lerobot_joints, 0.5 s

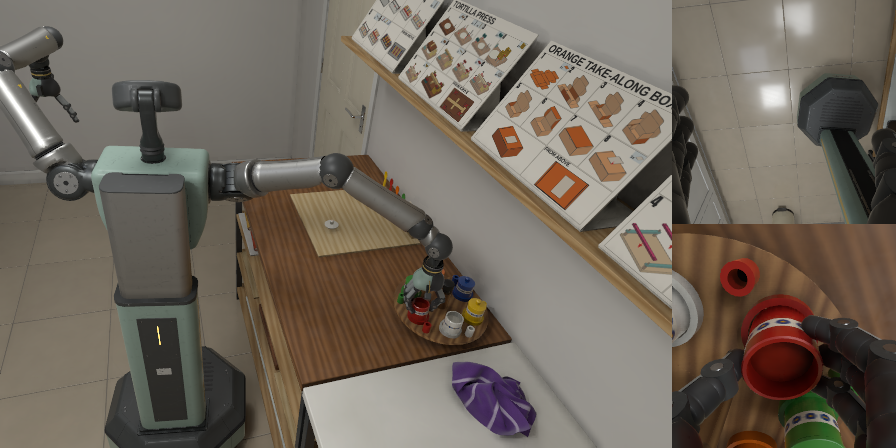R joints 43 133 -133 59 -16 60 -25, -247 -797 85, 0 0 -100, 28 96 0, 47, tips 0 -34 145, 23 21 147, 0 31 147, -23 21 146. L joints -18 147 21 87 -84 53 -159, 488 413 320, 0 0 -100, 0 -100 0, 126, tips 0 76 145, 23 -74 147, 0 -74 147, -23 -74 147. Torso joints 685. Base. Camera -1218 -259 1104, 79 -19 -58, -15 -98 12
{"right_j1.pos": 43.1, "right_j2.pos": 132.7, "right_j3.pos": -132.7, "right_j4.pos": 58.9, "right_j5.pos": -15.8, "right_j6.pos": 60.1, "right_j7.pos": -25.0, "right_grip.pos": 38, "right_thumb_x.pos": 0.0, "right_thumb_y.pos": -34.4, "right_thumb_z.pos": 144.9, "right_index_x.pos": 23.0, "right_index_y.pos": 21.2, "right_index_z.pos": 146.7, "right_middle_x.pos": 0.0, "right_middle_y.pos": 30.8, "right_middle_z.pos": 146.8, "right_ring_x.pos": -23.0, "right_ring_y.pos": 20.7, "right_ring_z.pos": 146.4, "left_j1.pos": -18.2, "left_j2.pos": 146.8, "left_j3.pos": 21.2, "left_j4.pos": 87.5, "left_j5.pos": -83.5, "left_j6.pos": 53.1, "left_j7.pos": -158.7, "left_grip.pos": 100, "left_thumb_x.pos": 0.0, "left_thumb_y.pos": 75.7, "left_thumb_z.pos": 144.9, "left_index_x.pos": 23.0, "left_index_y.pos": -74.1, "left_index_z.pos": 146.5, "left_middle_x.pos": 0.0, "left_middle_y.pos": -74.1, "left_middle_z.pos": 146.5, "left_ring_x.pos": -23.0, "left_ring_y.pos": -74.1, "left_ring_z.pos": 146.5, "t1.pos": 685.1, "forward.pos": 0.0, "left.pos": 0.0, "turn_left.pos": 0.0}

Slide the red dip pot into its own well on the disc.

{"right_j1.pos": 38.4, "right_j2.pos": 132.8, "right_j3.pos": -132.6, "right_j4.pos": 63.9, "right_j5.pos": -6.5, "right_j6.pos": 59.0, "right_j7.pos": -39.2, "right_grip.pos": 26, "right_thumb_x.pos": 0.0, "right_thumb_y.pos": -12.1, "right_thumb_z.pos": 139.0, "right_index_x.pos": 23.0, "right_index_y.pos": 10.5, "right_index_z.pos": 143.8, "right_middle_x.pos": 0.0, "right_middle_y.pos": 20.3, "right_middle_z.pos": 144.8, "right_ring_x.pos": -23.0, "right_ring_y.pos": 12.2, "right_ring_z.pos": 143.7, "left_j1.pos": -18.3, "left_j2.pos": 146.9, "left_j3.pos": 21.2, "left_j4.pos": 87.3, "left_j5.pos": -83.5, "left_j6.pos": 53.1, "left_j7.pos": -158.6, "left_grip.pos": 100, "left_thumb_x.pos": 0.0, "left_thumb_y.pos": 75.7, "left_thumb_z.pos": 144.9, "left_index_x.pos": 23.0, "left_index_y.pos": -74.1, "left_index_z.pos": 146.5, "left_middle_x.pos": 0.0, "left_middle_y.pos": -74.1, "left_middle_z.pos": 146.5, "left_ring_x.pos": -23.0, "left_ring_y.pos": -74.1, "left_ring_z.pos": 146.5, "t1.pos": 685.1, "forward.pos": 0.1, "left.pos": 0.0, "turn_left.pos": 0.0}
